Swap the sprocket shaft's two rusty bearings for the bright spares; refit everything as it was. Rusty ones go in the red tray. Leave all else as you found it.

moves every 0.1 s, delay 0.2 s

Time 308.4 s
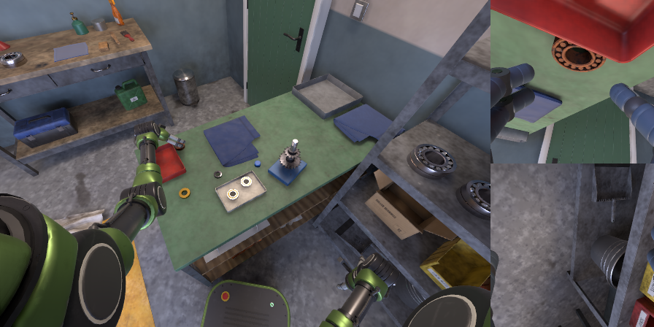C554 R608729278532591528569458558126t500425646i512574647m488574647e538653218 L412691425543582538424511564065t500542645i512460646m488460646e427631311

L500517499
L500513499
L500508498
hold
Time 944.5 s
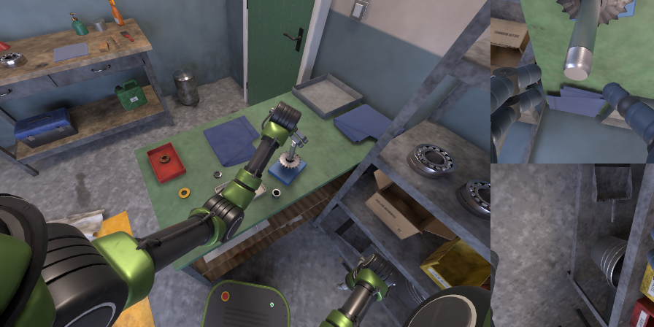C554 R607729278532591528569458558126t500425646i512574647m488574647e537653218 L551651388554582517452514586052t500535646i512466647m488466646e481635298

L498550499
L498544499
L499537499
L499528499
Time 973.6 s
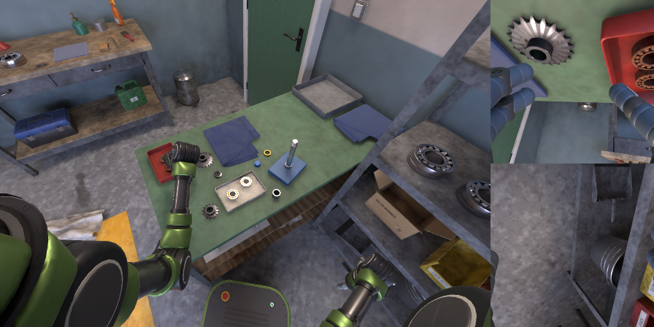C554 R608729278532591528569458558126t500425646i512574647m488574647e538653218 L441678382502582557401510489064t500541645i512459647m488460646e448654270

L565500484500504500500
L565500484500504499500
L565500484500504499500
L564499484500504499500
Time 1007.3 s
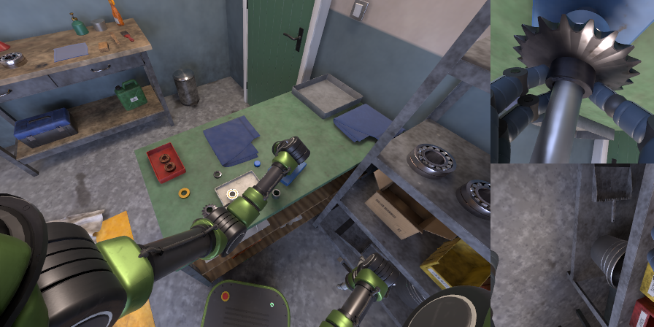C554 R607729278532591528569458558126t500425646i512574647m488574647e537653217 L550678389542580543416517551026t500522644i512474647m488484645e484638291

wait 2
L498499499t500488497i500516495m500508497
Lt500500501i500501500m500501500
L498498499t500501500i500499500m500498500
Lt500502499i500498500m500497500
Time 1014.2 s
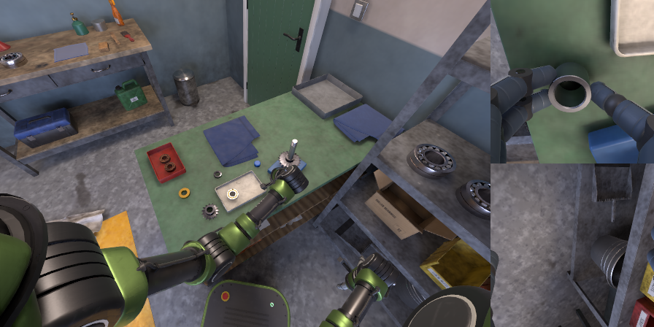C554 R607729278532591528569458558126t500425646i512574647m488574647e537653218 L533697352500600500466500594026t500522644i512479646m488477646e476647277

L499452499
L499439499t500488496i500510497m500512496
L499431499t500485495i500511497m500514496
L500428500t500483494i500512496m500515495
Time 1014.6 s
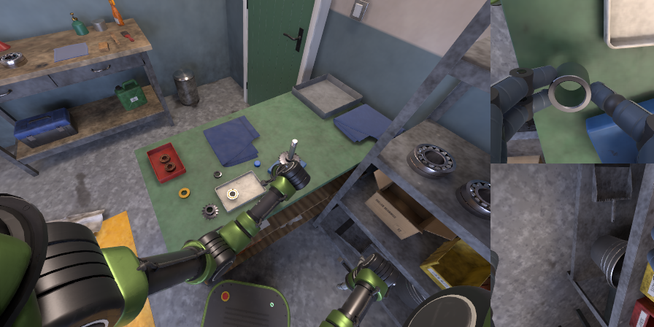C554 R607729278532591528569458558126t500425646i512574647m488574647e537653218 L533686352500600500466500594026t500522645i512479646m488478647e477647278

L501427503i500513496m500516495
L504430509
L508434519
L514441530
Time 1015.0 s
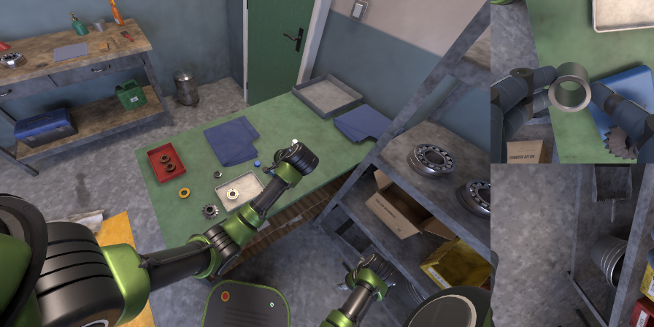C554 R607729278532591528569458558126t500425646i512574647m488574647e537653218 L534660353500600501466500594026t500522645i512479646m488478647e483642284

L519451542500501500500
L524461551500502500500
L526470557
L527479559500502500500
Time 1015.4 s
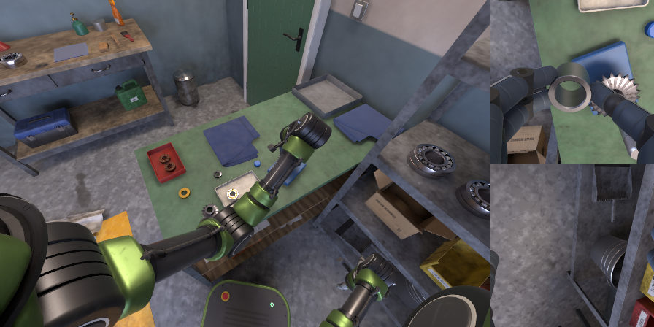C554 R607729278532591528569458558126t500425646i512574647m488574647e537653218 L539645363500600500467500594026t500522645i512479646m488478647e492630296

L526488558
L521499547
L513511530
L506516513
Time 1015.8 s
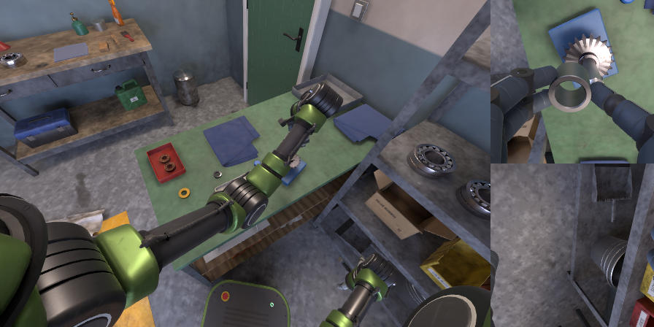C554 R607729278532591528569458558126t500425646i512574647m488574647e537653217 L549638384499600499469501595026t500522645i512479646m488478647e500613308

L501513503
hold
L499501499
hold
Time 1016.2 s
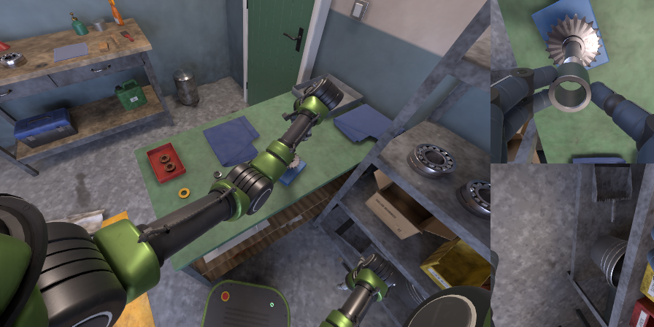C554 R607729278532591528569458558126t500425646i512574647m488574647e537653217 L550643388500600500469500595026t500522645i512479646m488478647e500611309

hold
L499500500500500499500
L497502501499500498500
L496504501498500497500
L496505501498500498500
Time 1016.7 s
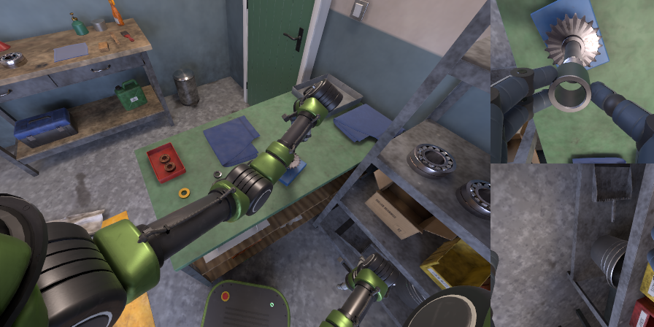C554 R607729278532591528569458558126t500425646i512574647m488574647e537653218 L550643388501600500469501595026t500522645i512479646m488478647e500611309

L497506500
L498506499
L499506499
L499504499
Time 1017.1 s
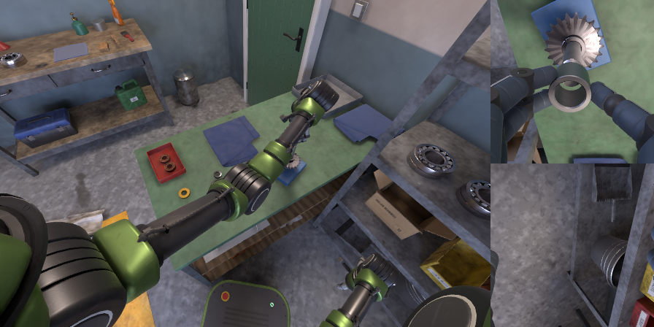C554 R607729278532591528569458558126t500425646i512574647m488574647e537653217 L550645388502600498469503595026t500522645i512479646m488478647e499612310

hold
hold
hold
L498508499
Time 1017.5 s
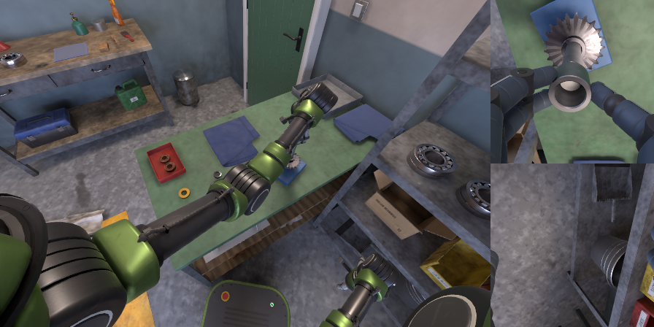C554 R607729278532591528569458558126t500425646i512574647m488574647e537653218 L550647388502600498469503595026t500522645i512479646m488478647e499612310

L499518499
L499529499
L499535499
L499539499
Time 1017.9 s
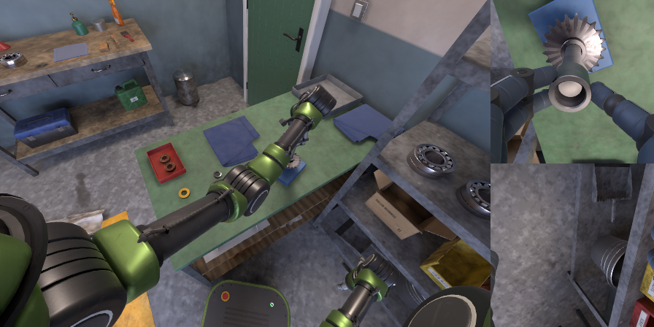C554 R607729278532591528569458558126t500425646i512574647m488574647e537653218 L550652388502600498469503595026t500522645i512479646m488478647e498613309

L499541499
L499537499
L499532499
L499522499
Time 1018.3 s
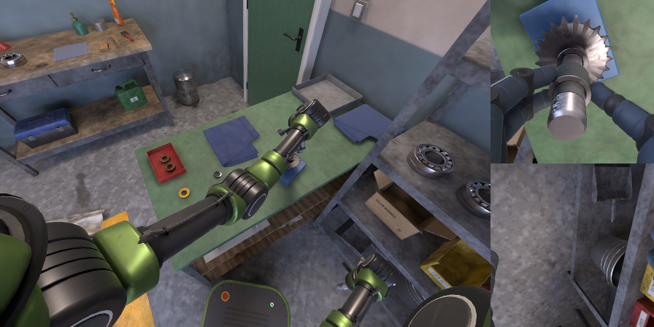C554 R607729278532591528569458558126t500425646i512574647m488574647e537653218 L550665388502600497469503595026t500522645i512479646m488478647e497615308

L498515499
L498508499
hold
hold
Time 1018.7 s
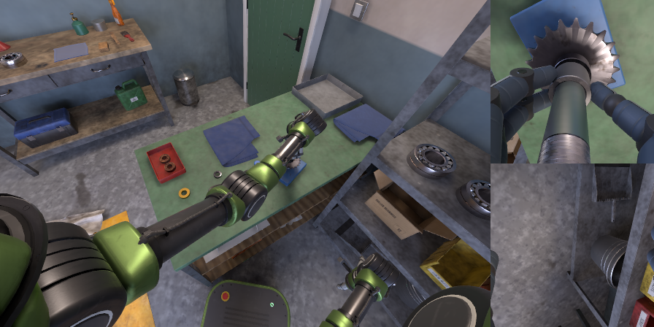C554 R607729278532591528569458558126t500425646i512574647m488574647e537653218 L550671388502600498469503595026t500522645i512479646m488478647e497616308

hold
L499499499t500492498i500507498m500508498
Lt500499500i500501500m500501500
L499498499t500501500i500498500m500499500
L499496499t500502500i500497500m500497500
L499488499t500503500i500496500m500496500
L499478499t500508500i500492500m500492500
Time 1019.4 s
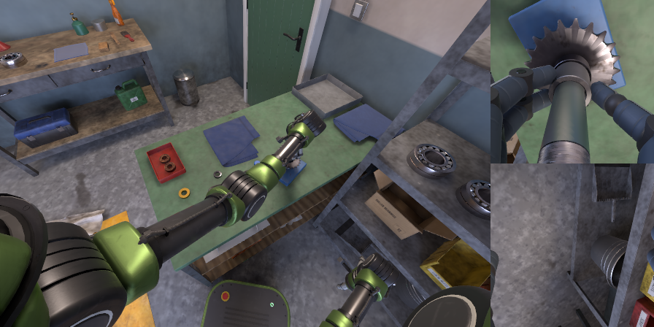C554 R607729278532591528569458558126t500425646i512574647m488574647e537653218 L550671388502600498469503595030t500524645i512478646m488476647e497616308

L499466499t500510500i500490500m500491500
L499459499
L499454499t500505500i500495500
L498452499
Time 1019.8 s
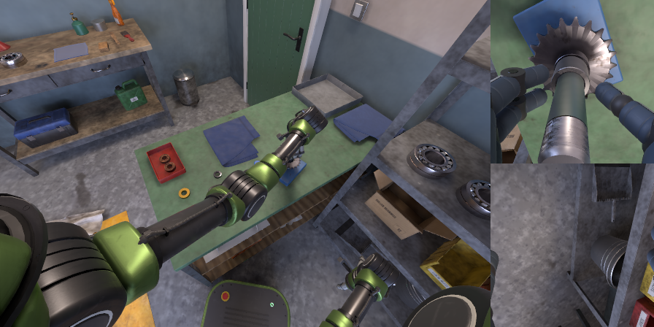C554 R607729278532591528569458558126t500425646i512574647m488574647e537653218 L550663388502600498469503595048t500533645i512468646m488467647e497616308

L497451498
L492454495499499500500
L477467485500498500500
L461484475500496500500
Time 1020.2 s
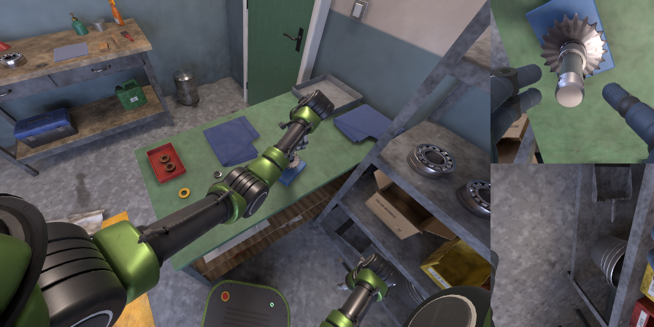C554 R607729278532591528569458558126t500425646i512574647m488574647e537653218 L550649388502600498469503595052t500535645i512466646m488466647e498613309

L448503467500495501500
L444514464500495501500
L442521463500495501500
L442524463500495501500
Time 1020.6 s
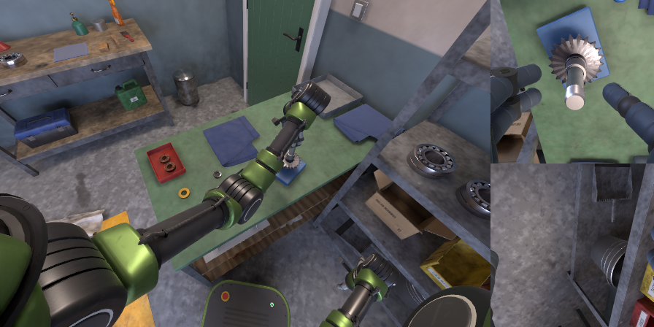C554 R607729278532591528569458558126t500425646i512574647m488574647e537653218 L538644381502600498465502594052t500535645i512466646m488466647e491625303

L443525464500495501500
L443526464500495501500
L443525464500495501500
L443525463499494501500
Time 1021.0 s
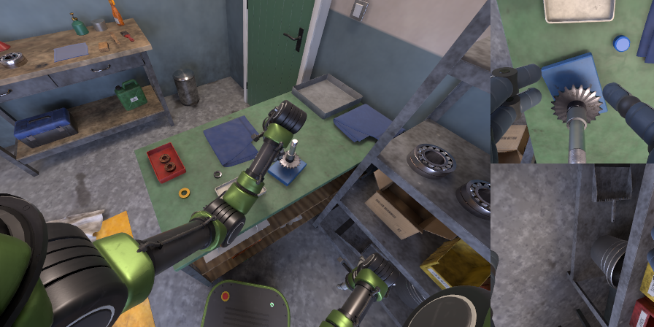C554 R607729278532591528569458558126t500425646i512574647m488574647e537653218 L520652369502600499460502592052t500535645i512466646m488466647e478640292

L443524463500494501500
L443524463500495501500
L443524464500495501500
L443524464500495501500
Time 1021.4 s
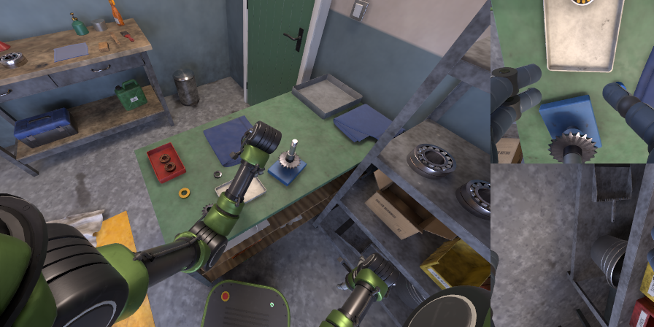C554 R607729278532591528569458558126t500425646i512574647m488574647e537653218 L501660358502600499454501589052t500535645i512466646m488466647e466649279

L444525464500495501500
L444525464500495501500
L445527464500495501500
L447529465500495501500
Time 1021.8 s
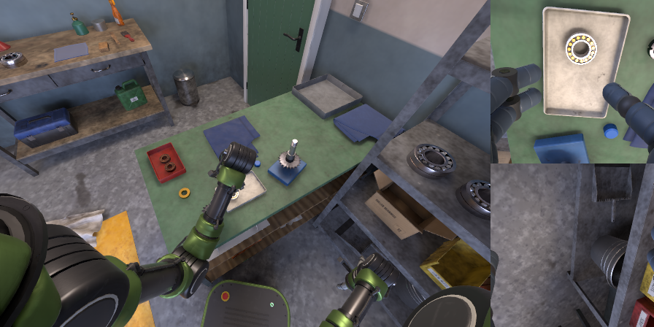C554 R608729278532591528569458558126t500425646i512574647m488574647e538653218 L481669345501600500449501586052t500535645i512466646m488466647e454655263

L454536470500495501500
L463541476500496501500
L476540484
L488533491
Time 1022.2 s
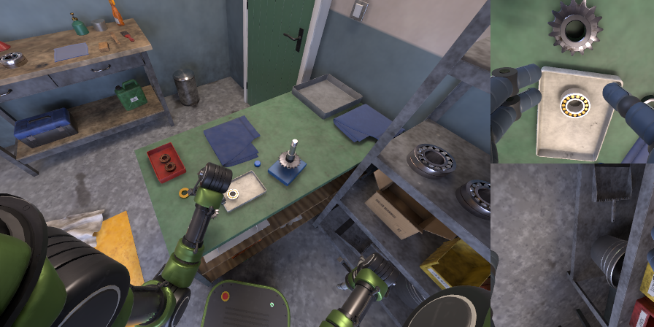C554 R608729278532591528569458558126t500425646i512574647m488574647e538653218 L465680335500600500444500583052t500535645i512466646m488466647e445656246

L496521496
hold
hold
hold
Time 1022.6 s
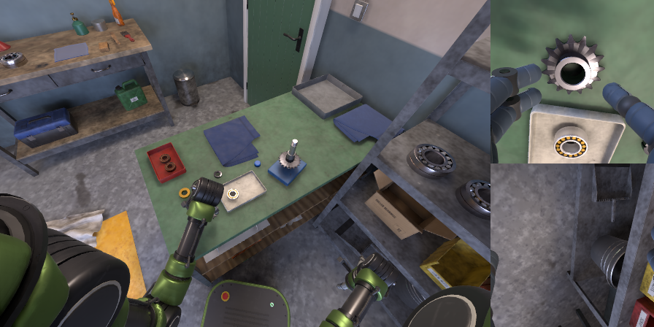C554 R608729278532591528569458558126t500425646i512574647m488574647e538653218 L462689333500600500443500582052t500535645i512466646m488466647e443656241

hold
L500506500
L500513500
L500519500
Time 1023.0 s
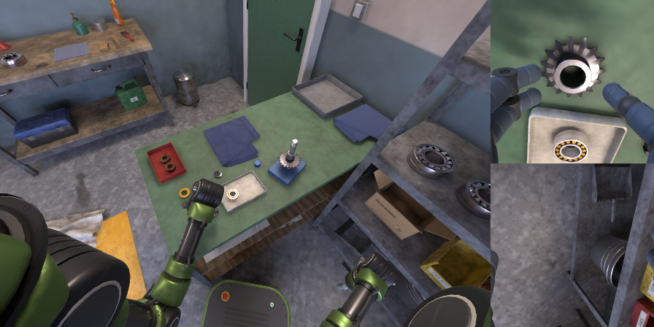C554 R608729278532591528569458558126t500425646i512574647m488574647e538653218 L462690333500600500443500582052t500535645i512466646m488466647e443656241

L500520499
L500518499
L500514499
L500508499
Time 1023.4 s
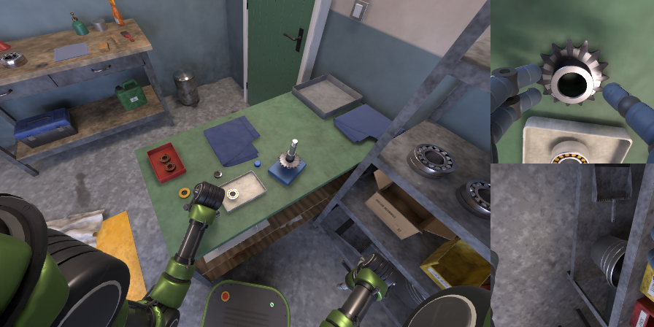C554 R608729278532591528569458558126t500425646i512574647m488574647e538653218 L462696333500600500443500582052t500535645i512466646m488466647e443656240

hold
hold
L499500499
hold
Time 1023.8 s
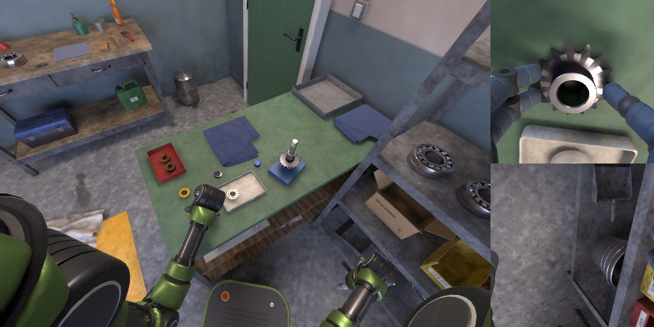C554 R608729278532591528569458558126t500425646i512574647m488574647e538653218 L462698333500600500443500582052t500535645i512466646m488466647e443656239

hold
Lt500492500i500508500m500509499
Lt500488500i500512500m500513499
Lt500489500i500511500m500511500
Lt500493498i500505499m500505499
Lt500485495i500510497m500511497
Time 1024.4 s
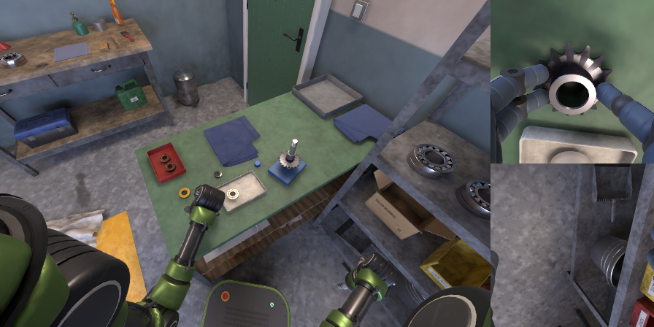C554 R608729278532591528569458558126t500425646i512574647m488574647e538653218 L462698333500600500443500582034t500527645i512475646m488475647e443656239

Lt500475489i500517493m500520492
L500494499t500474489i500519493m500522492
L500484499t500473488i500520493m500525491
L503469501t500474489
L507454504
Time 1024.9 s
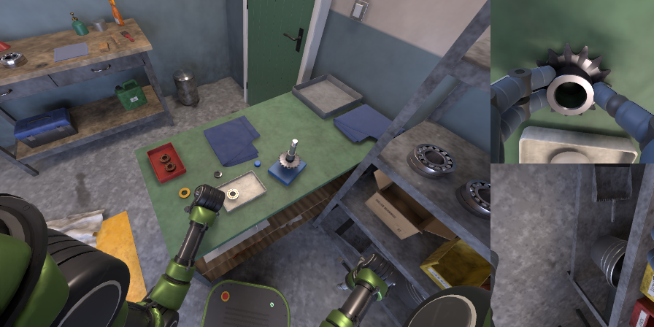C554 R608729278532591528569458558126t500425646i512574647m488574647e538653218 L462697333500600500443500582030t500523644i512478645m488475646e443656239

L514445508
L523441513
L533446519
L542453525
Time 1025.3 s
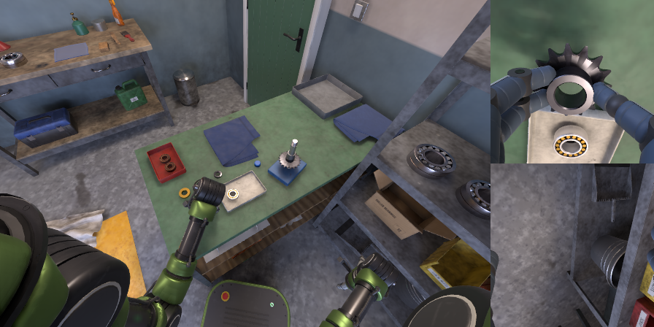C554 R608729278532591528569458558126t500425646i512574647m488574647e538653218 L466681336500600500443500582029t500523644i512478645m488475646e445656247

L548462529
L552468532500501500500
L554471533
L555473533
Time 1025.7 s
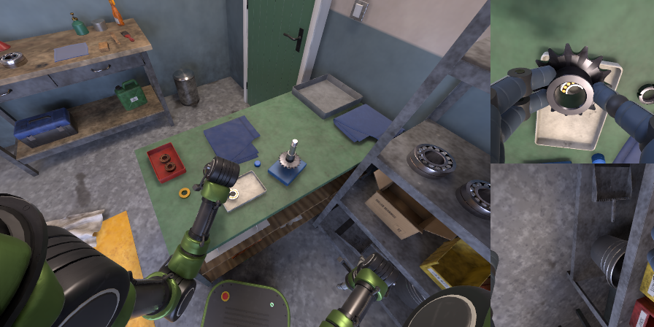C554 R608729278532591528569458558126t500425646i512574647m488574647e538653218 L480668345499600500443500582029t500523644i512478645m488475646e455655264

L555473533
L555474533
L555474533
L555474533501501499500
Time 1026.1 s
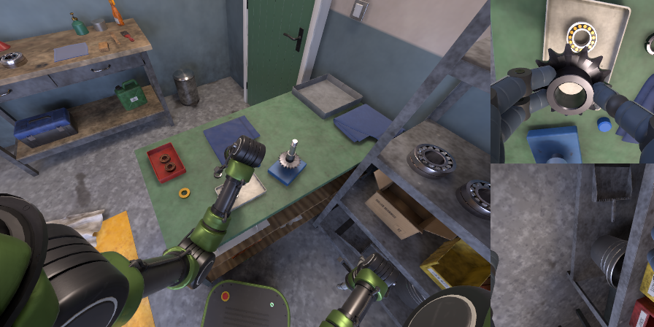C554 R607729278532591528569458558126t500425646i512574647m488574647e538653218 L498660356499600500444500583029t500523644i512478645m488475646e467649280

L555473533
L554473533
L554473533
L554474533
